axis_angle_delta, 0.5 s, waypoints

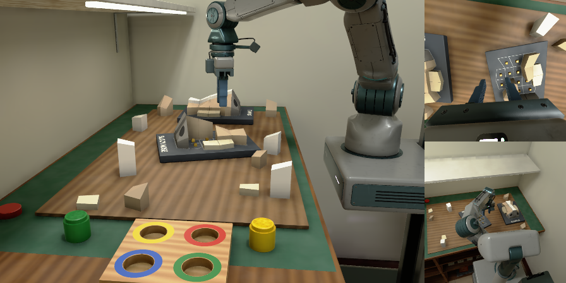R 484 46 121, 1 0 -100, -23 97 0, 42. Base. Camera 372 1103 334, 13 -95 -30, -99 -13 0

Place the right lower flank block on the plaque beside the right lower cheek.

position: -9.2 -17.6 -1.2; rotation: -0.02 0.08 -1.00 9.0
base: 0.0 0.0 0.0
